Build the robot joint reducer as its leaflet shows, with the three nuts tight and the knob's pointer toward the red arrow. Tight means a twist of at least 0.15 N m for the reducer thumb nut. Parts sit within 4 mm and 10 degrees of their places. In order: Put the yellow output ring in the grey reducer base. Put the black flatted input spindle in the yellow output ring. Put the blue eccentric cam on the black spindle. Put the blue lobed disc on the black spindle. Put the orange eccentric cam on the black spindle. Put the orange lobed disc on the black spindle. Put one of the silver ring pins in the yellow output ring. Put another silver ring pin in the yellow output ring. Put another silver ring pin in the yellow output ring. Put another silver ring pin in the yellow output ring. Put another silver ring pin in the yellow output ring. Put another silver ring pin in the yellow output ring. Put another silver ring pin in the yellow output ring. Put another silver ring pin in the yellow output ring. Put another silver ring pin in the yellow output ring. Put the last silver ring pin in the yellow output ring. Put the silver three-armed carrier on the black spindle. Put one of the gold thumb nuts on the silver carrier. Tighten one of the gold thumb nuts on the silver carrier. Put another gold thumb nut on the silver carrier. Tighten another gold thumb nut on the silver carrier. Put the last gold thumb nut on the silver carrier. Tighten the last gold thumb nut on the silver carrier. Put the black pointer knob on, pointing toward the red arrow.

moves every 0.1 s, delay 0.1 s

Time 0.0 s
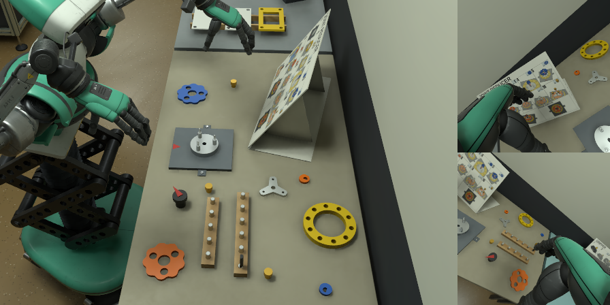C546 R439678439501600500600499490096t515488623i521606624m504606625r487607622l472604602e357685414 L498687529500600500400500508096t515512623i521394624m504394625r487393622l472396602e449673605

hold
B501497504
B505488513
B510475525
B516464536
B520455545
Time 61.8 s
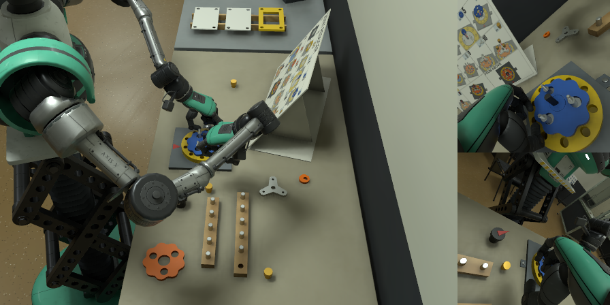C546 R493732469500599511408495538021t516522607i517572608m506544574r490541566l478539559e460689400 L480753520500600500400500504011t517472606i518434608m506456574r490460566l479461559e420673593

L500488501
hold
hold
hold
R505500500500505500500
R511501501500512501500
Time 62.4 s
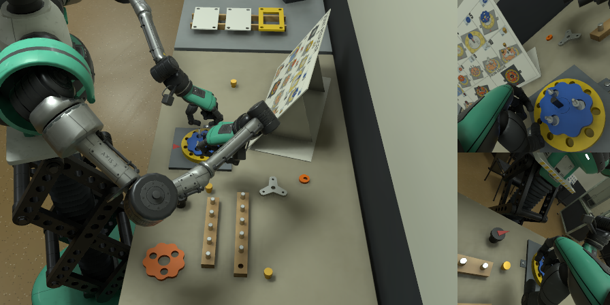C546 R494732469500599511408496539021t516522607i517572608m506544574r490541566l478539559e460689400 L480750520500600500400500504011t517472606i518434608m506456574r490460566l479461559e420672594

R519505502499521501500
R525510503499528502500
R529512503499533502500
R531513503499534501500
R531513504499535501500
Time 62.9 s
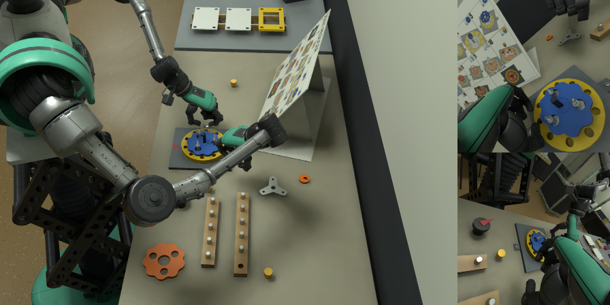C546 R506736470501600509436494577021t516522607i517572608m506544574r490541566l478539559e458691400 L480750520500600500400500504011t517472606i518434608m506456574r490460566l479461559e420672594

R531513504499535501500
R531513504498535501500
R531513504498535500500
R532513504499535500500
R532513504499534500500e500502502
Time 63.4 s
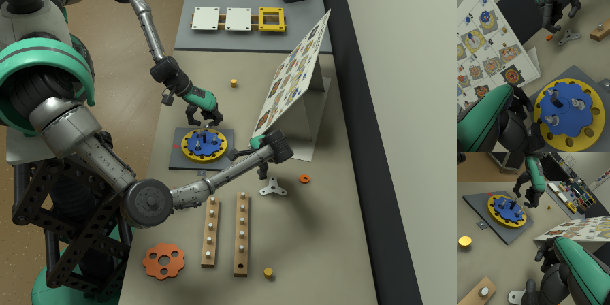C546 R523743471502600505495495600021t516522607i517572608m506544574r490541566l478539559e457694401 L480750520500600500400500504011t517472606i518434608m506456574r490460566l479461559e420672594

R532513504499534501500
R532512504499535501500
R531513504499535500500
R531512504498535500500
R531512504498534500500
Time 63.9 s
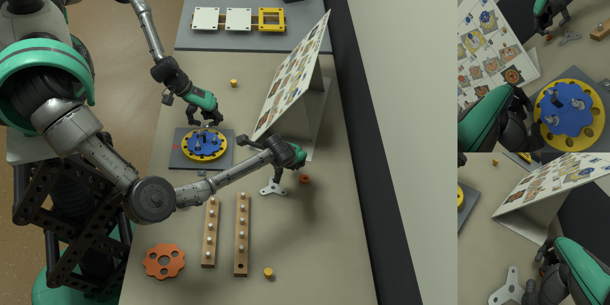C546 R540751473501600502556498583021t516522607i517572608m506544574r490541566l478539559e459695407 L480750520500600500400500504011t517472606i518434608m506456574r490460566l479461559e420672594

R529511505498532500500
R523510504499525500500
R515508502499516499500
R507505501499508499500
hold
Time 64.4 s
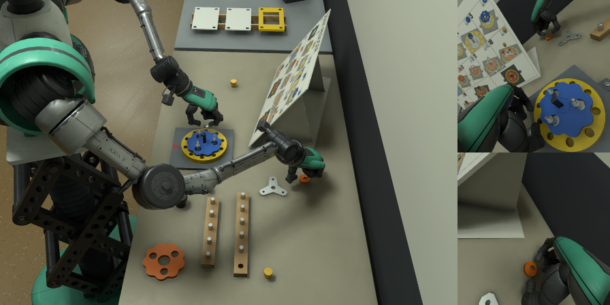C546 R552756474500600500586500551021t516522607i517572608m506544574r490541566l478539559e461697417 L480750520500600500400500504011t517472606i517434608m506456574r490460566l479461559e420672594

hold
hold
R503506501500501500500
R506512502
R504514502
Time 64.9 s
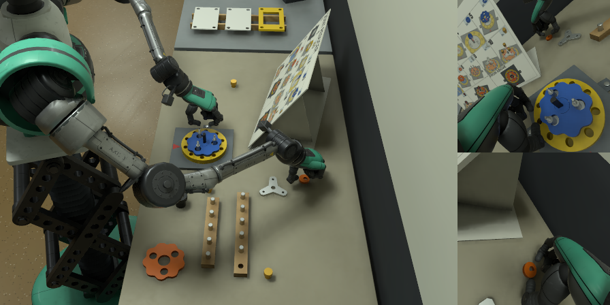C546 R553757474500600500587500549021t516522607i517572608m506544574r490541566l478539559e462697418 L480750520500600500400500504011t517472606i518434608m506456574r490460566l479461559e420672594

R501513500
R499508500
R499504499
Ri499501501
hold
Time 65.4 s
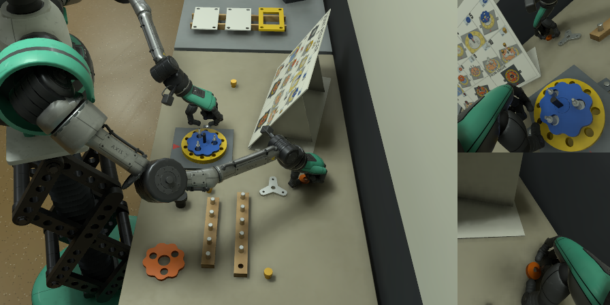C546 R554762475500600500587500549020t516522606i517571607m506544574r490541566l478539559e462698421 L480750520500600500400500504011t517472606i518434608m506456574r490460566l479461559e420672594

Rt501503500i500498501
R499502499t501505500i500496501
R499501499
Ri500496501
Rt500498500i500499500
Rt500499499m500500499r500500498l501500499
Rt500501499i500498499m500500498l501500498
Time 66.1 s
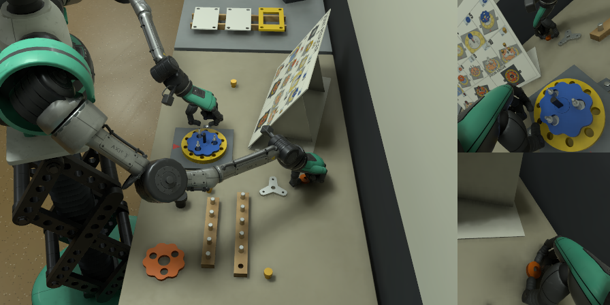C546 R554761475500600500587500549015t517525607i517568608m506544574r490541566l478539559e462698421 L480750520500600500400500504011t517472606i518434608m506456574r490460566l479461559e420672594

Rm500500497r500500497
Rt500501500l500500498
hold
Rm500500499
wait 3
Re502496498
Re506489494
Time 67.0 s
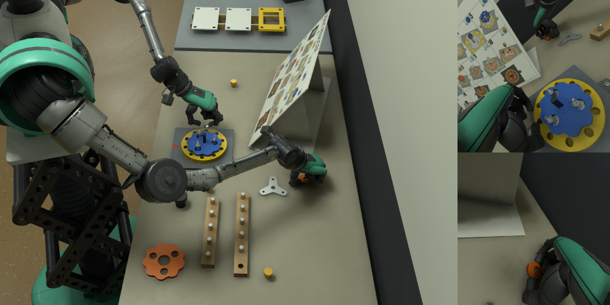C546 R554762475500600500587500549015t517525606i517567607m506544570r490541563l479539557e462697420 L480750520500600500400500504011t517472606i518434608m506456574r490460566l479461559e420672594

Re509485491
Re510484491
Re510484493
Re509484495
Re509484496
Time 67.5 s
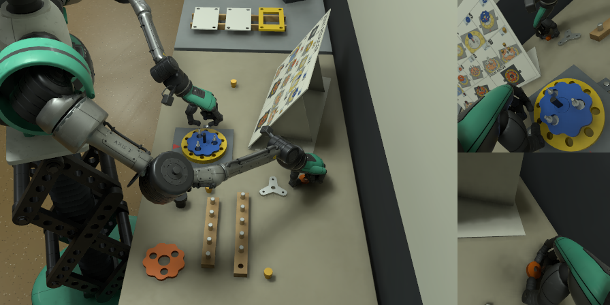C546 R554762475500600500587500549015t517525606i517567607m506544570r490541563l479539557e466691417 L480750520500600500400500504011t517472606i518434608m506456574r490460566l479461559e420672594

Re509483497
Re509483498
R500500499e509483499
Re508484500
hold
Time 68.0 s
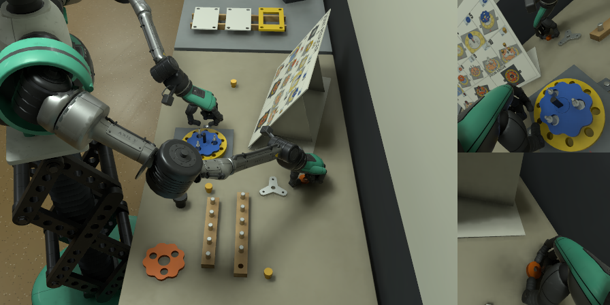C546 R554762475500600500587500549015t517525606i517567607m506544570r490541563l479539557e472680415 L480750520500600500400500504011t517472606i518434608m506456574r490460566l479461559e420672594

hold
hold
R500499500 L498494504
R500497500 L496489511
R500495500 L493489525e482486518
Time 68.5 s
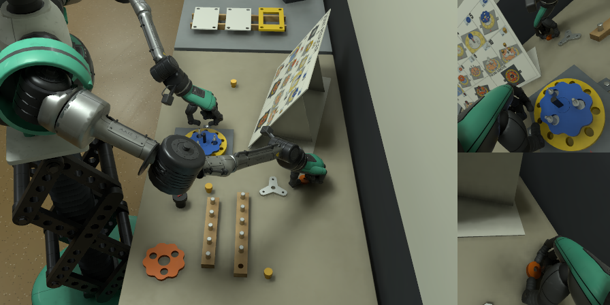C546 R554762475500600500587500549015t517525606i517567607m506544570r490541563l479539557e472679415 L479748522500600500400500504011t517472606i518434608m506456574r490460566l479461559e418670596

R500493500 L488491538e471483525
R500492501 L485491546e462483527
R498492501 L484492548e457485525
R492491503499503500500 L485492548e455484522
R484493505499507500500 L485492548e454484518
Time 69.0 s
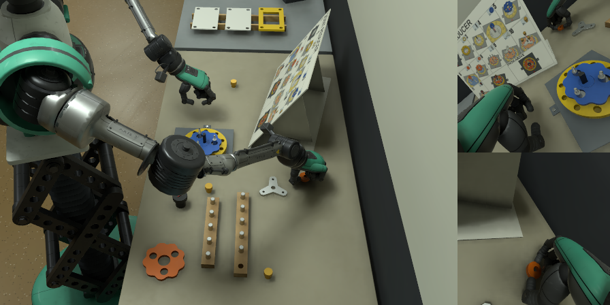C546 R553758475500600500588500548015t517525606i517567607m506544570r490541563l479539557e472677413 L472744543500600500400500504011t517472606i517434608m506456574r490460566l479461559e398662609

R472492510500512500500 L485491548
R461490514500516500500e494499485 L485491548
R455487516500519500500e495501490 L485492547
R453487517500520500500e496504496 L486492544
R453488517500521500500e497507501 L489494535
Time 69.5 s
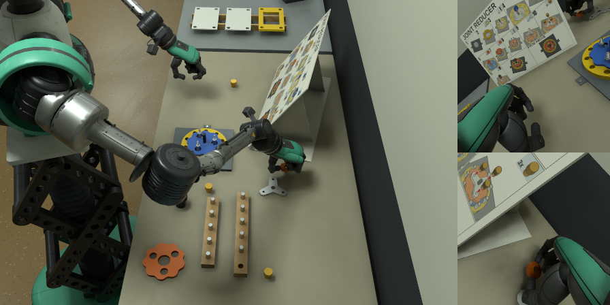C546 R537753481500600500596500527015t517525606i517567607m506544570r490541563l479539557e470677407 L465740566500600500400500504011t517472606i517434608m506456574r490460566l479461559e378656614

R453488517500521500500e500508508 L492496525
R453489517499520501500 L496498513
R453489517499520501500
R452489517499520501500
R452488517499520501500
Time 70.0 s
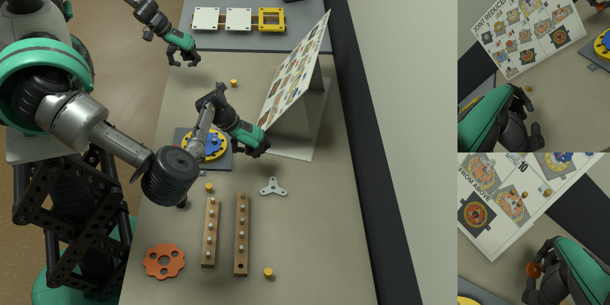C546 R510746491501600500599499485015t517525606i517567607m506544570r490541563l479539557e469684413 L462738578500600500400500504011t517472606i517434608m506456574r490460566l479461559e368654613

R452488518499520501500e501514531
R452489518499520501500e499515534
R453489517499520501500e500511536
R456491516499518501500e514485539
R470499510499512501500e518474531
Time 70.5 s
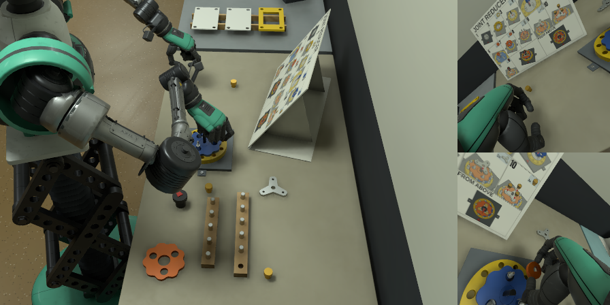C546 R485740500501600501587500450015t517525606i517567607m506544570r490541563l479539557e471687431 L462738578500600500400500504011t517472606i517434608m506456574r490460566l479461559e368654614

R486507504499506501500e510482518
R495507501e503494508
Re501497503
R499501500499500501500
R499500500
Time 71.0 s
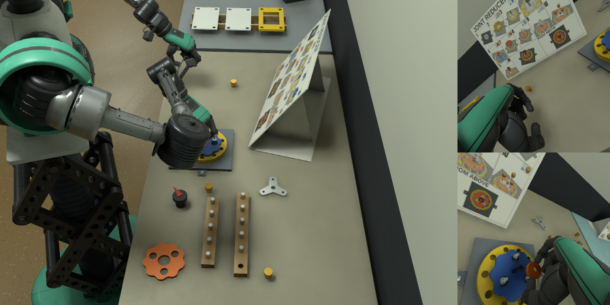C546 R479742502500600500582500443015t517525606i517567607m506544570r490541563l479539557e474682435 L462738577500600500400500504011t517472606i517434608m506456574r490460566l479461559e368654613

hold
hold
hold
R502502505500501500500e502495507
R505505510e504491513
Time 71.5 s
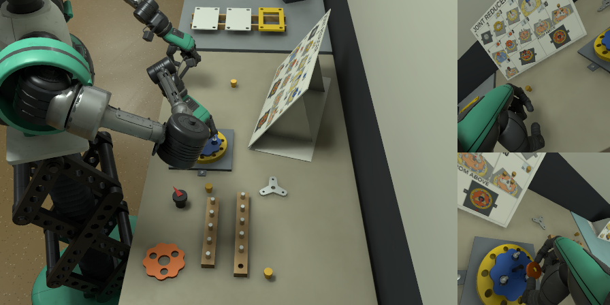C546 R479742502500600499582500443015t517525606i517567607m506544570r490541563l479539557e474682435 L462738578500600500400500504011t517472606i517434608m506456574r490460566l479461559e368654614

R506506513499501499500e502494516
R505506512499501499500
R504504507
R502504500
R500503497
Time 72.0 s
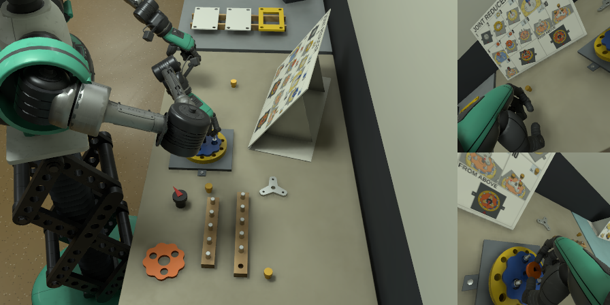C546 R481745507501600498581498441015t517525606i517567607m506544570r490541563l479539557e474681442 L462738578500600500400500504011t517472606i517434608m506456574r490460566l479461559e368654614

R500503496
R500503498
R500502500
hold
hold
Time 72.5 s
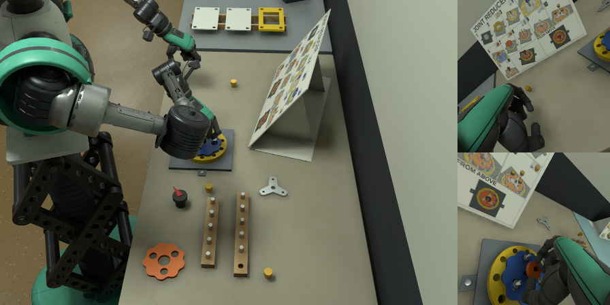C546 R482747506501600498581498441015t517525606i517567607m506544570r490541563l479539557e474681441 L462738578500600500400500504011t517472606i517434608m506456574r490460566l479461559e368654613

hold
R500505500
R500510500
R499512500
R500510500i500499500
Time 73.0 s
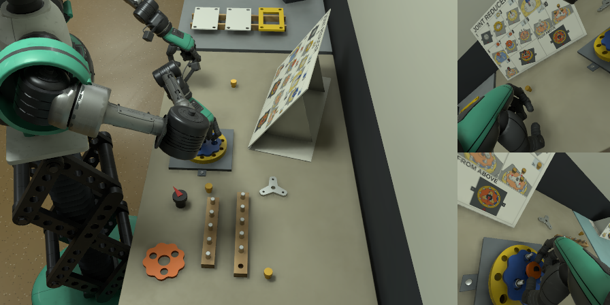C546 R482750506501600498581498441015t517525606i517567607m506544570r490541563l479539557e473683442 L462738578500600500400500504011t517472606i517434608m506456574r490460566l479461559e368654614

R500506500
Rt500499500i500501500
Rt500498500i500502500
Rt500497500i500502500
Ri500503500
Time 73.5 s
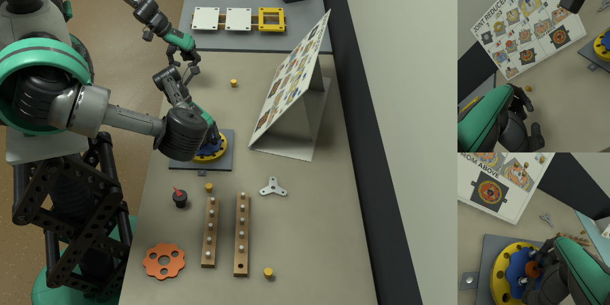C546 R481752506501600499581498441017t517524606i517569607m506544569r490541563l479539557e473683442 L462738577500600500400500504011t517472606i517434608m506456574r490460566l479461559e368654613

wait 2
Rm500500502
hold
R501500500
R501494500
R501487500
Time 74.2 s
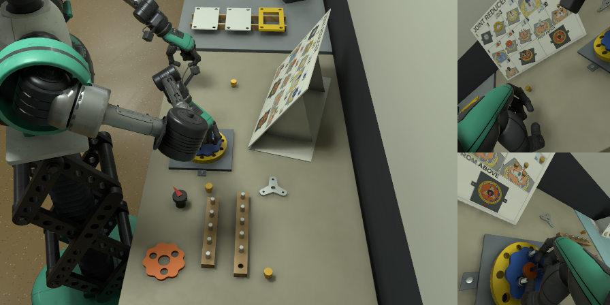C546 R481751506501600499581498441020t517522606i517571607m506544570r490541563l479539557e473683441 L462738577500600500400500504011t517472606i517434608m506456574r490460566l479461559e368654614

R500483500m500500501r500500501l500500501
R500484500500501500500m500500502r500500502l500500502
R500490500i499501500m500500502
Rt499500500m500500502r500500502e502496501
Rl500500501
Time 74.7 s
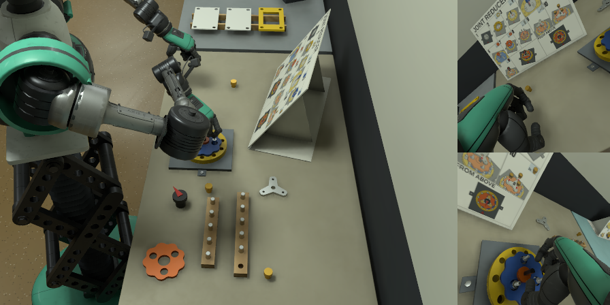C546 R482745506501600499581498441020t517522606i517571607m506544573r490541565l479539558e474681441 L462738578500600500400500504011t517472606i517434608m506456574r490460566l479461559e368654614

Rm500500501
R500499499500499500500t500498500i500502500
R500496494500495500500
R501492487500489500500
R503489477500480500500
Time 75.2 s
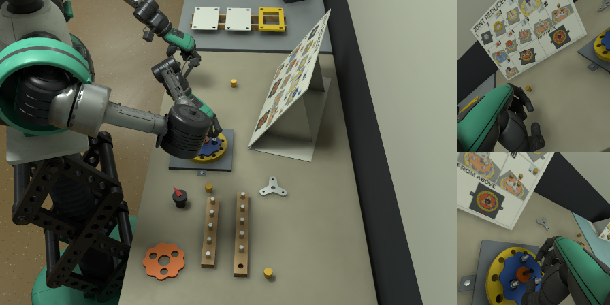C546 R482743505501600499584498445023t516520606i517574607m506544574r490541566l478539559e476678437 L462738578500600500400500504011t517472606i517434608m506456574r490460566l479461559e368654614

R503488467500472501500
R503487462500468501500e500471439
R503487461500467501500e493467434
R503487461500467501500e482468430
R502486461500467501500e469472427
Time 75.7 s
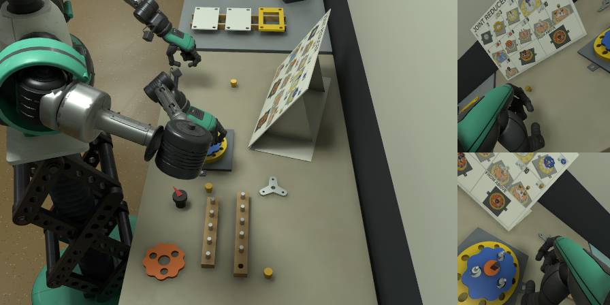C546 R483737486501600499600499496024t517520606i517574607m506544574r490541566l478539559e473663404 L462738577500600500400500504011t517472606i517434608m506456574r490460566l479461559e368654613

R502486461500467501500e456475428
R503487461500467501500
R503486461500467501500
R503488462500468501500
R502490466501470501500
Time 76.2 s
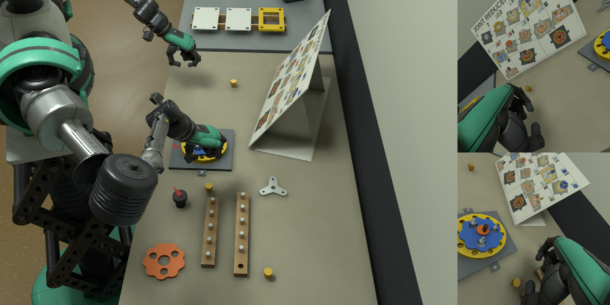C546 R484729466500600499583500555024t517520606i517574607m506544574r490541566l478539559e445654372 L462738577500600500400500504011t517472606i517434608m506456574r490460566l479461559e368654613

R502492469501473501500
R501497470500474501500
R497505469500473501500
R492511469500472501500
R489516467500471500500
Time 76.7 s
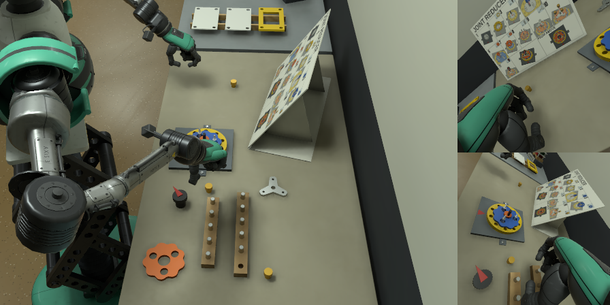C546 R483728449500600500545500589024t517520606i517574607m506544574r490541566l478539559e425653364 L462738578500600500400500504011t517472606i517434608m506456574r490460566l479461559e368654614

R487519466500469500500e489503499
R485521465500467501500e494504499
R485521465500465501500e502504501
R485522464500465501500
R485522464500466501500
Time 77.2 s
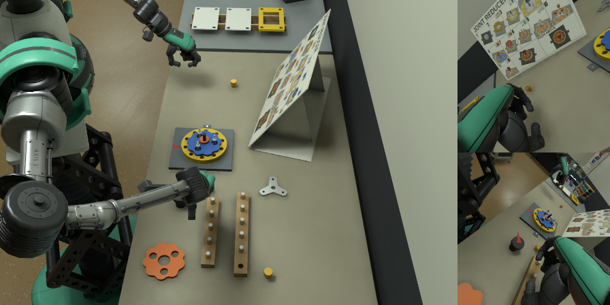C546 R476737433501600500495500600024t517520606i517574607m506544574r490541566l478539559e422654363 L462738578500600500400500504011t517472606i517434608m506456574r490460566l479461559e368654614

R485522464499466501500
R485522464499465501500
R484521464499466501500
R485520465498467501500
R488518472498473501500
